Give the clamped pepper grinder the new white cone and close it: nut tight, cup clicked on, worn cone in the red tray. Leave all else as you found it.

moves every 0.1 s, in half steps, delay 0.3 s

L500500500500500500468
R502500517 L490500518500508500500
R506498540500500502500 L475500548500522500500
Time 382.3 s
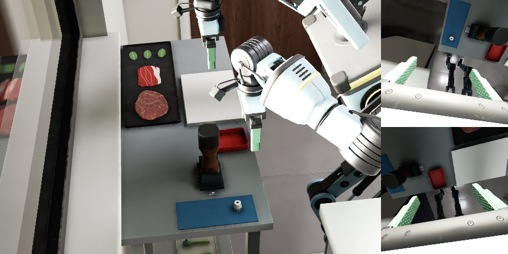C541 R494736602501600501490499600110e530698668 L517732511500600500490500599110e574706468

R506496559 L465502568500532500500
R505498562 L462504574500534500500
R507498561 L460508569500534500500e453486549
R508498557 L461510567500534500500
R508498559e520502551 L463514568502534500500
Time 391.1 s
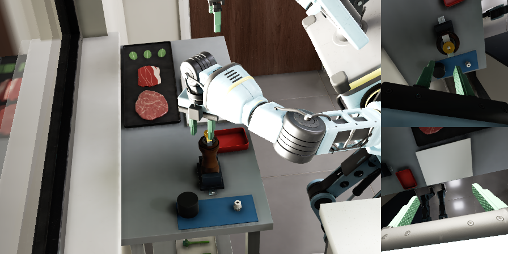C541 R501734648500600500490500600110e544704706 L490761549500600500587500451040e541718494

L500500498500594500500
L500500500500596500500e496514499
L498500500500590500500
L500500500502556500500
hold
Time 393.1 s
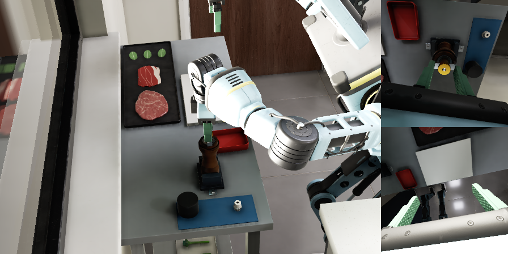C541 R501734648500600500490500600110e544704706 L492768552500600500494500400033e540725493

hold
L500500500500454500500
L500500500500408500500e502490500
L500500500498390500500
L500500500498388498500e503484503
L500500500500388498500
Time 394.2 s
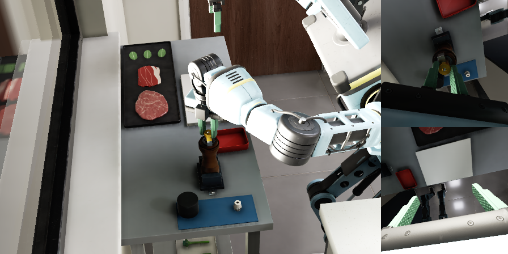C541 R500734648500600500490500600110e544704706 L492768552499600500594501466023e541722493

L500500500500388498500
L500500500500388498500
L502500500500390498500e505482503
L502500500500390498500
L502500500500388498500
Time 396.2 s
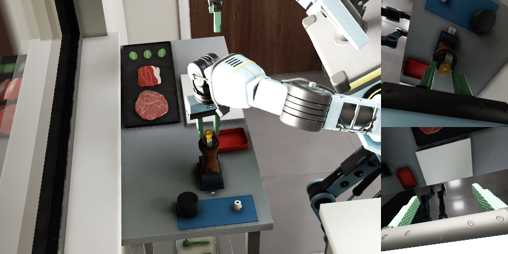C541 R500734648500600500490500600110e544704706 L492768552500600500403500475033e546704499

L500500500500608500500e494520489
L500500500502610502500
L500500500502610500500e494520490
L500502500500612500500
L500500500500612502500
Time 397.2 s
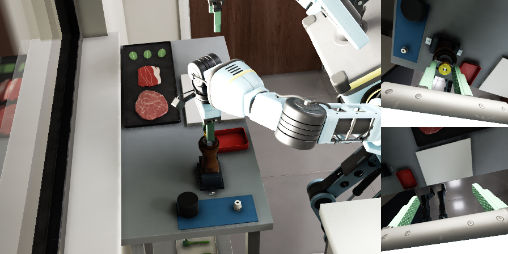C541 R501734648500600500490500600110e544704706 L492768552500600500498500600033e543713495

L500498502500610502500
L500500500500612500500e497514497
L500500500500612500500
L500500500500612500500
L500500500500610500500e496512499
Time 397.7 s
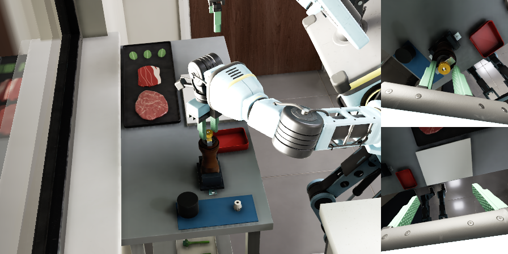C541 R500734648500600500490500600110e544704706 L492768552500600500586500551033e542718494

L500502500500610502500
L500500500500612502500
L500500500500612500500e496514499
L500500500500610500500
L500500502500610500500e498510500
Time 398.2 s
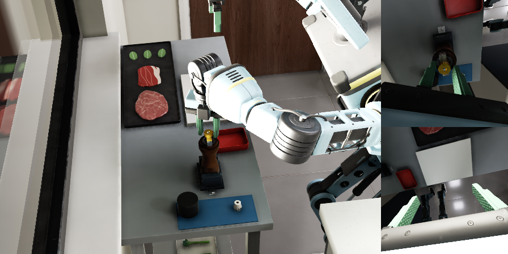C541 R501734648500600500490500600110e544704706 L492768552500600500592500461033e541721494

L500502500500612500500
L500498500502612500500e498510498
L500500500502610500500
L500500500500604502500
L500502500500566502500e500504498
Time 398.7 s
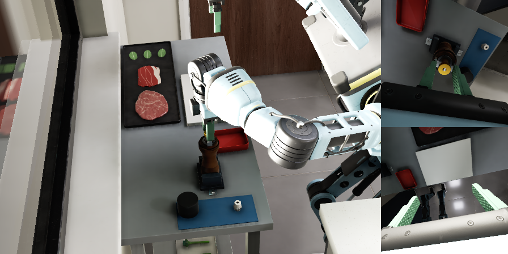C541 R500734648500600500490500600110e544704706 L492768552500600500502500400033e540725494

hold
hold
L500500500500500500467
hold
L500500500
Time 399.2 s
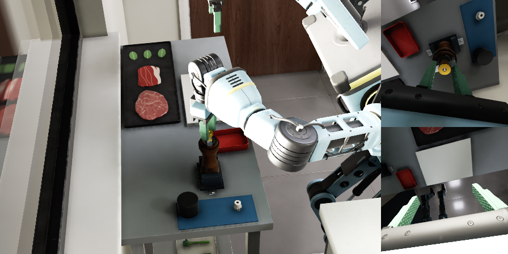C541 R500734648500600500490500600110e544704706 L492768552500600500454500411033e539726493

hold
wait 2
L500500500500452498500
L500500500500406498500
L500500500500390498500e504484501
L500500500500390500500
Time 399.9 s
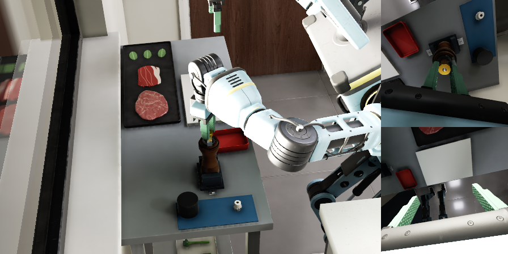C541 R500734648500600500490500600110e544704706 L492768552500600500457500410024e539726493

L500500500500390500500
L500500500500388498500e502488502
L500500500500388498500
L500500500500388498500
L500500500500390498500e503484503
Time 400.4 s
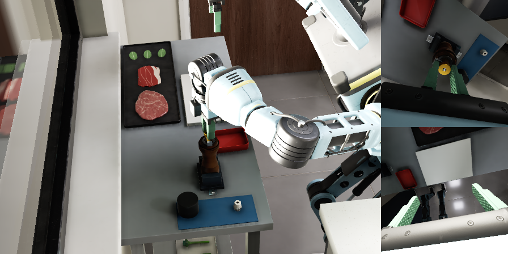C541 R500734648500600500490500600110e544704706 L492768552499600500546500411024e540724493

L500500500498390498500
L500500500498388498500
L500500500498388498500e505482503
L500500500500388498500
L500500500500388498500
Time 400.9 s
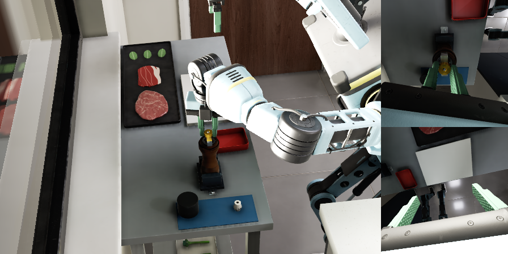C541 R501734648500600500490500600110e544704706 L492768552500600500600500506024e541720494

L500500500500390498500e505482503
L502500500500390498500
L502500500500388498500
L502500500500388498500e505484505
L502500500500390498500
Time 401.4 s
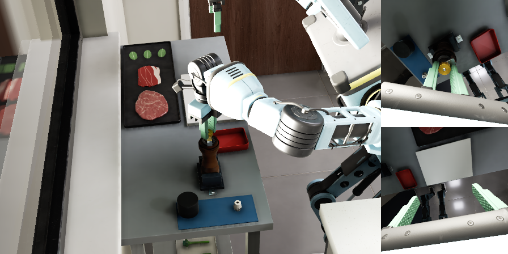C541 R501734648500600500490500600110e544704706 L492768552499600500545500590024e543715495

L502500500500390498500e507480506
L502500500500388498500
L502500500500388500500
L502500500500388500500e507478508
L502500500500390498500
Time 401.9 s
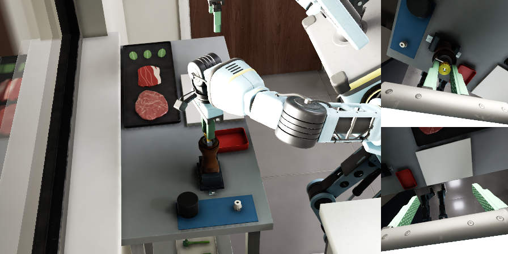C541 R500734648500600500490500600110e544704706 L492768552500600500454500589024e544711496

L500500500500390498500e508476512
L500500500500396498510
L500500500498434500509
hold
L500500500
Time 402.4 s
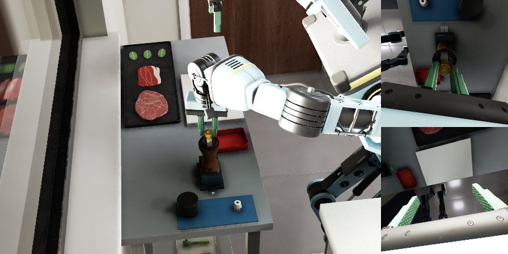C541 R500734648500600500490500600110e544704706 L492768552500600500400500504024e546705498

L500500500500508500500
L500500500500546500500
L500500500500588500500e496516491
L500500500502608500500
L500500500500612500500e494520490
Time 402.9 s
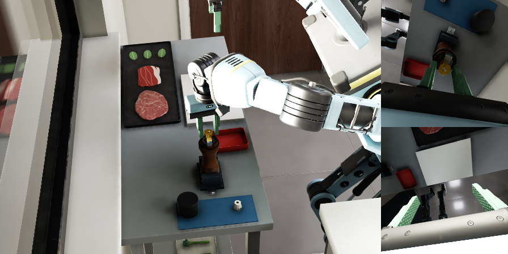C541 R500734648500600500490500600110e544704706 L492768552500600499403500478033e546704499

L500500498500612500500
L500500500500610500500
L500500500500610500500e493520494
L500500500500612500500
L500500500500612500500e495516495
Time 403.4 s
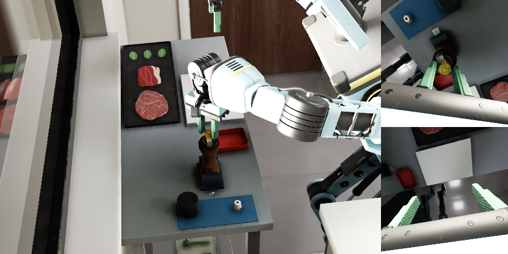C541 R501734648500600500490500600110e544704706 L492768552500600500425500566033e544709496

L500500500500610500500
L500500500500610500500e497512497
L500502500500610500500
L500500500500612502500
L500500500502612500500e497516495
